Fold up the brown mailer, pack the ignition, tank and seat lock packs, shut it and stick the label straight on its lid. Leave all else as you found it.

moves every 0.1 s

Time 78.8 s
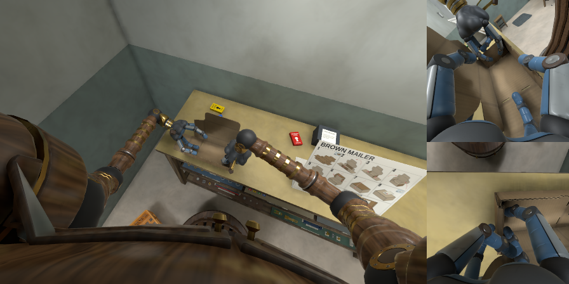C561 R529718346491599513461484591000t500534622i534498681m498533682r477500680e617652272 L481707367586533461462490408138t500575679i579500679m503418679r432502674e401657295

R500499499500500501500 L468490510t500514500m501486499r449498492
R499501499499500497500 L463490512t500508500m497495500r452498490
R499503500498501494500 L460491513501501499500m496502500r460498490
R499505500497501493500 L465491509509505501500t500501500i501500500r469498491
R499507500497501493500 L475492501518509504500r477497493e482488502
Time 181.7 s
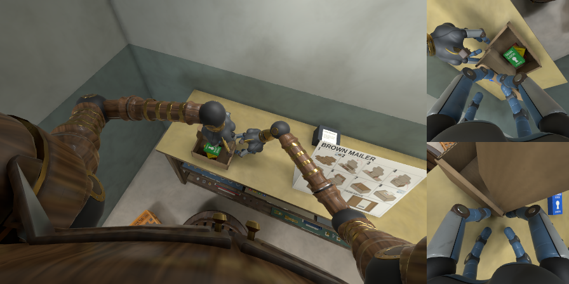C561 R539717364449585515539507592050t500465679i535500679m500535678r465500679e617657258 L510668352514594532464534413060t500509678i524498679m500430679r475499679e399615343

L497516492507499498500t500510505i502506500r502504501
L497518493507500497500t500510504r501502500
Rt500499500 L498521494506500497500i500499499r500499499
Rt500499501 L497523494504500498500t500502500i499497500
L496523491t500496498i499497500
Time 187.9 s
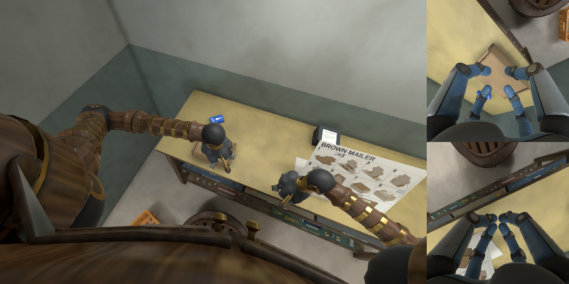C561 R584708302490598514502486599012t500485679i516500679m500516679r484500679e656623212 L508689340508597522465524409050t500534679i534501678m500465679r465500679e399621339

L510499503497496496500t500494499i495499500m500507499r505500500
L522499507494491492500i490499500m500512499r511500500
L533500511490485489500t500495500m500506500
L541500513487482486500t500496500i495500500m500505500r506500500e516527486
L545499514487481484500t500496500i497500500m500503500r503500500e517528484
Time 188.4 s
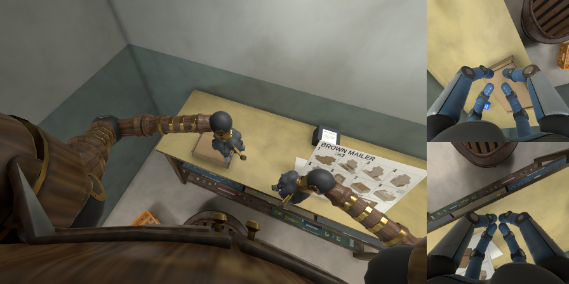C561 R584708302490598514502486599012t500485679i516500679m500516679r484500679e656623212 L525689345523597509491511401034t500527679i526500679m500474679r475500679e404631335

L545499515487480483500t500499500i498500500m500503499r503500499e518530481
L545500514487480483500t500494497i490500495m500510495r511500495e520530479
L544500514487481483500t500499500i498500499m500502499r502500499e522529479
L545499514487480483500t500495498i494500497m500507497r506500497e523527478
L545500514487480483500t500493497i491500495m500510495r509500495e524526477
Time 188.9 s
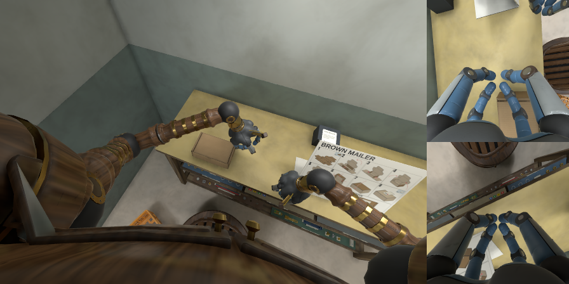C561 R584708302490598514502486599012t500485679i516500679m500516679r484500679e656623212 L551689353549587498528482406021t500522677i519500676m500482676r483500676e417646325

L545500514487480483500t500501501i504500502m500496502r495500502e525525476
L545500514487480483500t500502501i503500502m500497502r496500502e526524476
L545500513488480483500t500505503i508500505m500491505r491500505e527522476
L544500513488479483500r495500502e527520476
L544500513487479483500e528517477
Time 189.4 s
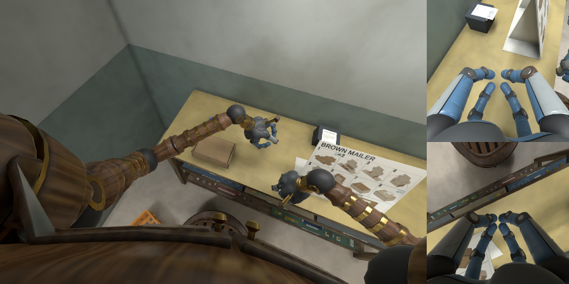C561 R584708302490598514502486599012t500485679i516500679m500516679r484500679e656623212 L574689360571571500548452427026t500523678i522500678m500478678r478500678e432657315

L545500513488479482500e528514479
L546500513488479482500i501500500
L545501512488479483500
L545503510489481484500
L546505508491482484500e531504491
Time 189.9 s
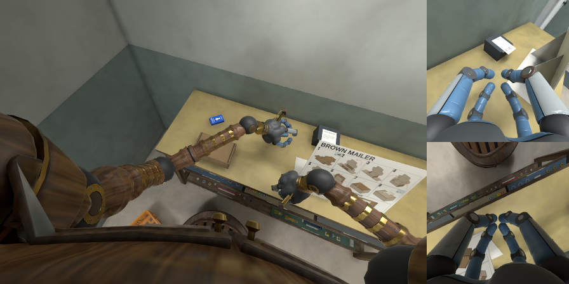C561 R584709302490598514502486599012t500485679i516500679m500516679r484500679e656623213 L603690369587547516549420464028t500524679i524500679m500477679r476500679e449662307

L546510505496485485500e531501495
L544516501501489487500e532497499
L542522497506493490500e533494502
L539526493511497492500e537491503
L538525491512499494500e542489502
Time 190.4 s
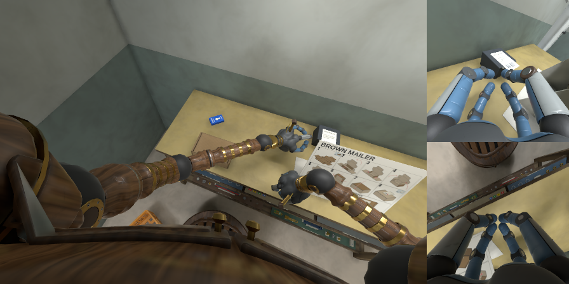C561 R583708302491599514502486599012t500485679i516500679m500516679r484500679e655623213 L627701370591528529538414465028t500524679i524500679m500477679r476500679e466659309

L537521492511499495500
L535517492509499496500
L529512493507499497500
L521507495505500498500
L510501497
